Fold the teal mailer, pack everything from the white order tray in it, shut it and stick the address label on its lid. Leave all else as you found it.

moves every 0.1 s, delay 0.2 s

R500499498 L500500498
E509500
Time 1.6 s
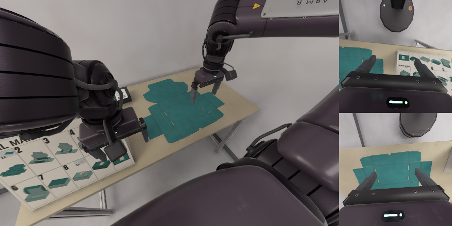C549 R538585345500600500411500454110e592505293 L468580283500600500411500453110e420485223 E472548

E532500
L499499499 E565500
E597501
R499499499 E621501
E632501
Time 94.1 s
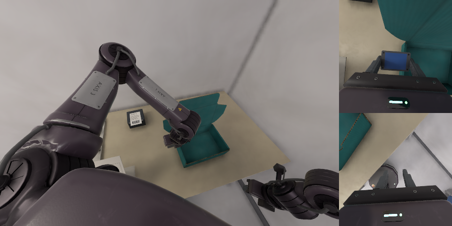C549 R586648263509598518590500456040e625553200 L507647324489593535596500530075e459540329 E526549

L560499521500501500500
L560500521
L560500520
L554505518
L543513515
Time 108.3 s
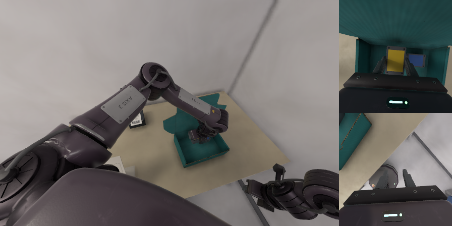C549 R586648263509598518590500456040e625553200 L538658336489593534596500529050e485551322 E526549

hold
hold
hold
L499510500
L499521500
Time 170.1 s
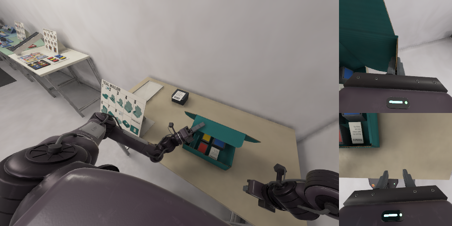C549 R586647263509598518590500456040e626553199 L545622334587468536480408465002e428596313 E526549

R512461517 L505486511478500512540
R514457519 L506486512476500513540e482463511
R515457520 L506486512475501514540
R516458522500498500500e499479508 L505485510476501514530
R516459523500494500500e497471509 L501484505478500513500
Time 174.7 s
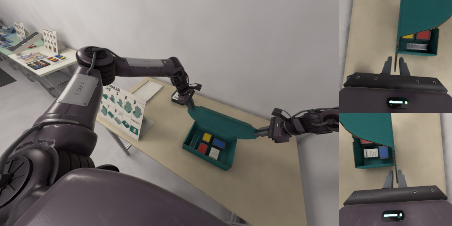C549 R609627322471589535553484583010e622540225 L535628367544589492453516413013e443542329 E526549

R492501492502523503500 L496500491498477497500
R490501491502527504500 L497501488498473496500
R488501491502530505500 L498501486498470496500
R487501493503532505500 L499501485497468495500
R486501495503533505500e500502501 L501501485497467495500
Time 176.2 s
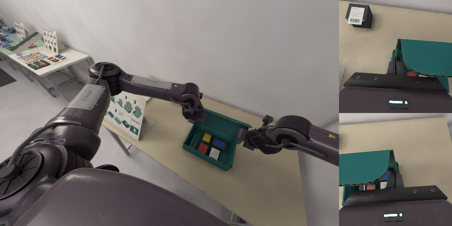C549 R593630318531581550585501447002e621548232 L539630351529581551587500452002e448554330 E526549

R491510487512500493500e500511501 L493511485512500493500e496508500
R491512487512498492500e501509499 L492513486513502493500e495503500
R491512489512498493500e499500504 L493513487513502494500
R492512490510498493500 L494513489512502495523
R495508492507497494500 L495509492508503497500
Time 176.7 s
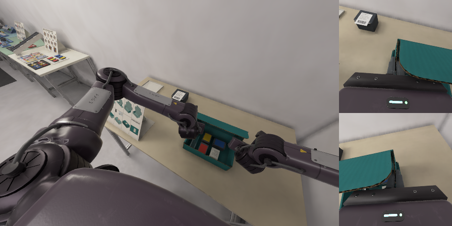C549 R589635313543564564581505441002e620552236 L536635345535564569591496458002e448558330 E526549

R497505495503497496500 L496506495505503499500
R499502498501498498500 L498503498502502500500
L499501499
hold
hold
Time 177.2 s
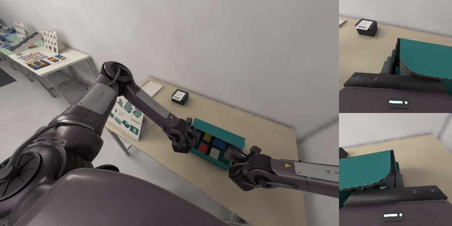C549 R587639310546551573583504444002e616546244 L534639342541551576589496455025e453553331 E526549

hold
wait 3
L499498500
hold
L499499499
hold
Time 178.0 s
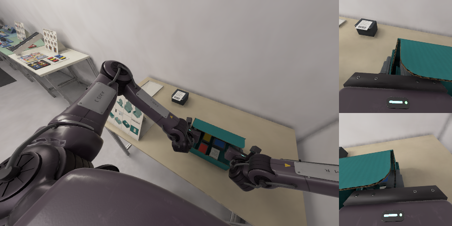C549 R587639310546551573583504445002e616545244 L534639342541552575589496455025e453553331 E526549

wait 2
L499498498
L495494492501501500500
L490489485501502501475
L487485477500502502500
L487483474499502502500
L490485477498502502500
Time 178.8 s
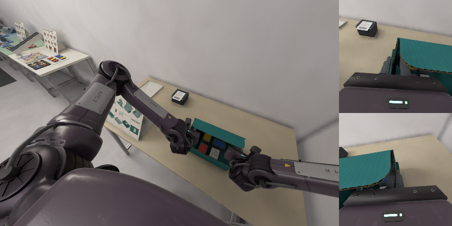C549 R587639310546551573583504445002e615545244 L532637339542551575588497453025e450553331 E526549

L495488481497501502500
L497489482497501502500
L496488483497501503500e471558471
Re501501499 L496488483498501503500e475555465
L498487485497501502500e484552460
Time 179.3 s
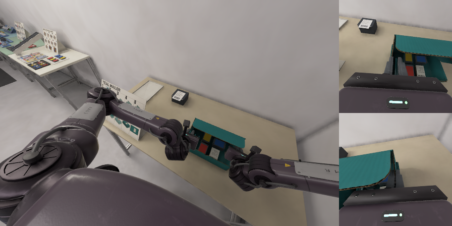C549 R588639310546551573583504445002e616545244 L528629327541557571587499450005e433578324 E526549

L503485488497501502500e493550457
L503486490496500502500e501545456
L503486490496500502500e508539458
L504485490496500502500e516533460
L508479490494500504500e533535455
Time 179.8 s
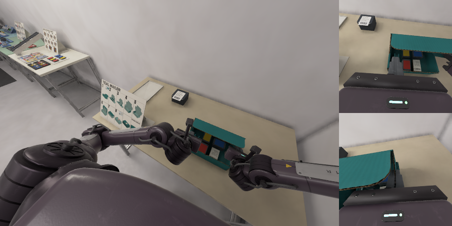C549 R588639310546551573583504445002e616546244 L528623320539564566586500449000e425608301 E526549

L514472488491500505500e554532456
L521475494492500505500
L529483505495500503500
L531490515
L530496520500500500500
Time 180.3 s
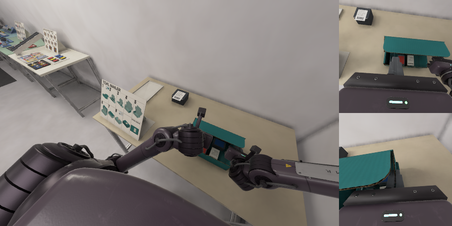C549 R588639310546551573583504445002e616546244 L534612316534575557586500449000e446624278 E526549

L523505518500500500500
L514514512
L506519508
L502519505
L501513503
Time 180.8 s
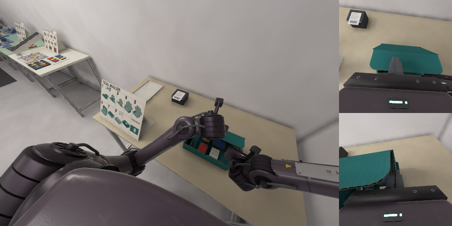C549 R587639310546551573583504445002e616546244 L548612324532577555586500450000e459622284 E526549

L500505501
hold
hold
R500500500499499500523
R502499500499498499500
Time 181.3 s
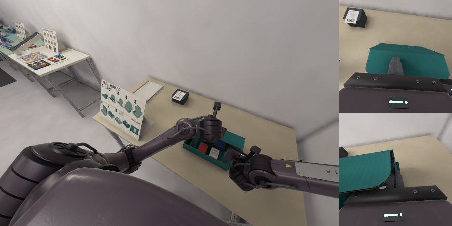C549 R587639310546551573583504445002e616546244 L549618326532577555586500449000e456621287 E526549

R502500500499498499500
R501499499
R497495492499499499500
R493489484498497498500
R495483480497497498500
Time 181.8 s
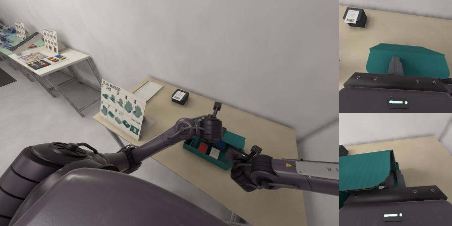C549 R588639310545551573585502447015e614542246 L549618326532577555586500449000e456621287 E526549

R500481480494498499500
R509479487489500502500e522513451
R519478495485502505500e518514456
R525477510483502509500
R522477526483502512540 L499500500
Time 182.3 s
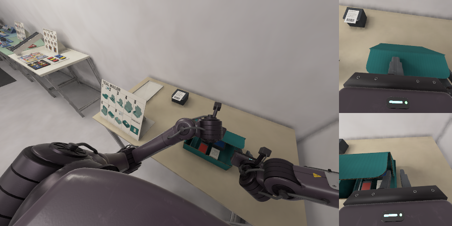C549 R588630302542559569587496451025e622542230 L549618326533577555586500449000e456621287 E526549

R516482538483501515540 L497503498
R511492543483500515540 L495506496
R505505545486500514540 L495508493
R500517545489500512540 L495508492
R498524544490499510540 L495508492
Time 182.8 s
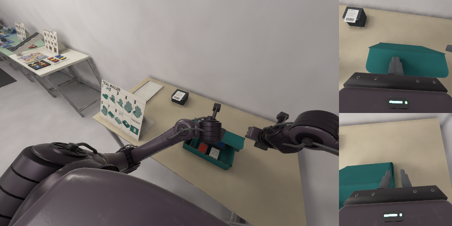C549 R599621316526585545586500449035e622538227 L549620325533577555586500449000e454621287 E526549

R496526543491499509540 L495509492
R488528540493499509536 L495509493
R480531536494500508500 L496509494500501500500
R472533529496500506500 L496509494
R465533522498499504500 L496510494
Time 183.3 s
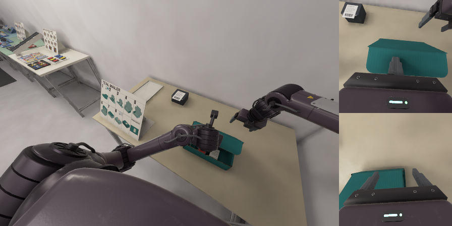C549 R598634340507596527586508449102e610544252 L547624321532577555586500449000e449620288 E526549

R464533518499499503500 L497510495
R467532515500500503500 L497510495
R477529508500500502500 L497509496
R486525502 L497508496
R492523498 L498505498
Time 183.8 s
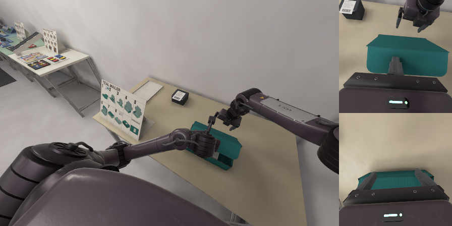C549 R581653353498598522585514449109e593557268 L545630318533577555586500449000e445619291 E526549

R494519496 L500503499
R497511496 L500507500
L501513500
R499501498 L501516501
L502516502
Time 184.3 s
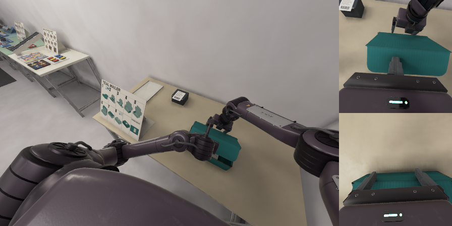C549 R577664354497597522585514450109e588564271 L545633318533577555586500449000e442618293 E526549

L502515502
L502515502
L502516501
L501517501
L501518500
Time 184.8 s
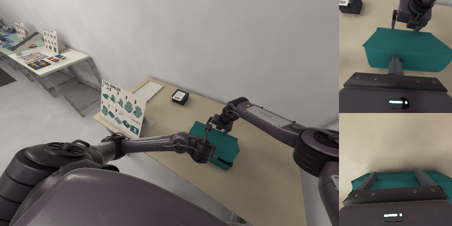C549 R577664354497597522586514450110e588564271 L545641318533577555586500449000e441614299 E526549

L500518498
L500517498
L500516498
L501514498
L501513498
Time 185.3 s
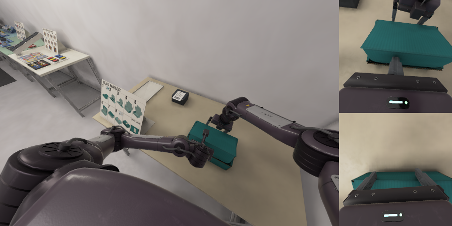C549 R577664354498597522586514450109e588564271 L544650317533577555586500449000e439608305 E526549

L501510499
L502507499
L502504500
hold
hold
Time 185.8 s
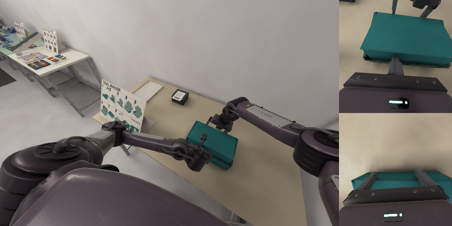C549 R577664354498597522585514450110e588564271 L543656316532577555586500449000e440605309 E526549

R498491497
R498481497e504486500
R497469494499500501500
R497464487498500500500
R496469471495500499500
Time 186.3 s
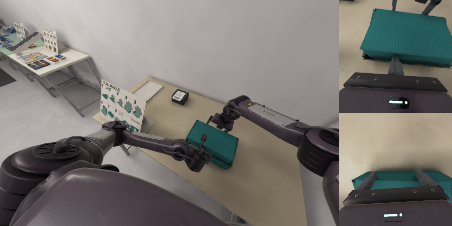C549 R577660353497597522585514450109e589561270 L543657315532577555586500449000e440605308 E526549

R496479455492500498500
R497485448491500498500
R497487451492500498500
R496494457493500498500
R495502465494500498500
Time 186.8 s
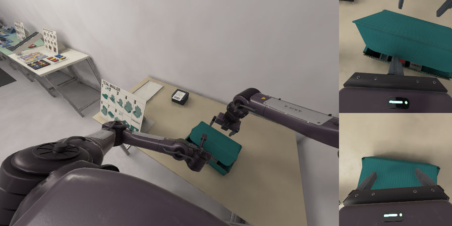C549 R576647337500599513585507448109e600551263 L543656316533577555586500449000e440605309 E526549

R493510473
R491516478 L499499500
R493519485 L493494494
R497519492 L486488490501499499540
R499519496 L480484492501498497500
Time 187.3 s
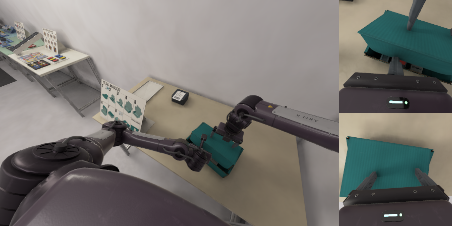C549 R573648321503600506585501447109e606551258 L543657315533577555586500449000e440605309 E526549

R500519497 L477483499500496493500
R501515499 L477482516500492486500
R502512499 L478481533500487480500e475441531
R502510499 L479480543499486476500e474439523
R502511499 L480482545498486475500
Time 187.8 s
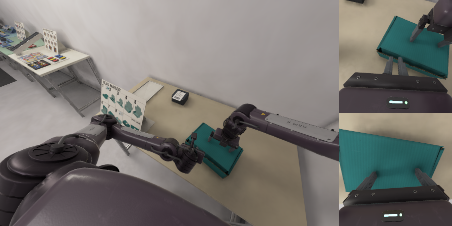C549 R572657320502600505585501448110e605555259 L533649316538573558589490455021e430594315 E526549

R502512499499500499500 L485484548497486472500
R502510499 L493486550497486469500
R502501499 L503490550497487468500
R502490498500500499460 L511496548496489468500
R503478491500502499460e506485494 L517498545495491467500e513513502
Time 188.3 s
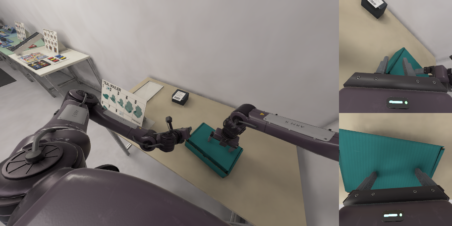C549 R572657320502600505585501448110e605556260 L525640342553552567580444480040e418573321 E526549

R502472481500505499460 L519498542494493467500
R502478469500508499500 L519498540493494467500
R503486462500509500460 L518500538493496469500
R504490460500510500460 L515501530495498475500
R504491461500510500460 L511501521496499483500
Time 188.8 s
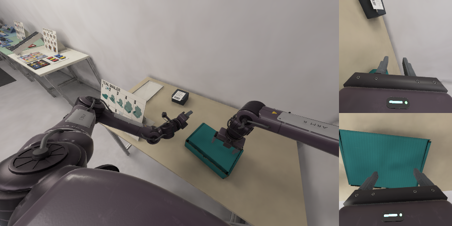C549 R573648312503600504581500442094e610550253 L532638367565523573533406500040e423581319 E526549

R503491460500510499460 L506501511497499491500
R503490460500511499460e514494474
R503490460500511500464e510487476 Le504499502
R502491461500510500500e510487475
R502492467500508500500e507493479
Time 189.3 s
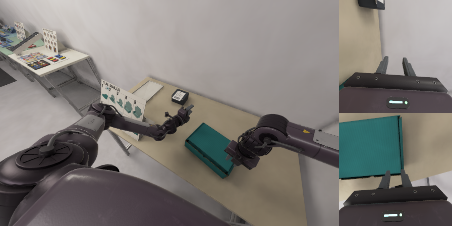C549 R574642290505600505568500427022e619548238 L537639378567509573506400507040e429588318 E526549

R502494474500506500500
R501497486499504500500
R500499495
hold
hold
